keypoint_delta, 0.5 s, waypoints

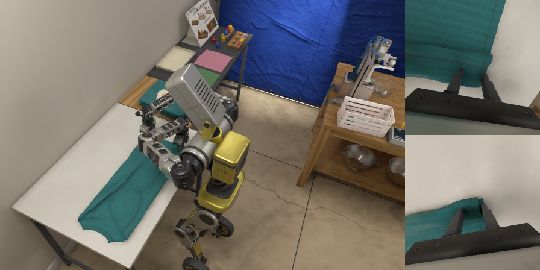R -283 1367 1266, -10 99 4, 41 0 91, 40. L -77 1369 1178, -5 100 2, 41 0 91, 40. Base. Camera 1385, 3 73 68, 100 -4 0

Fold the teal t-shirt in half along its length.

R498503496507500512496500489 L499504496496500491504500509 B500500500
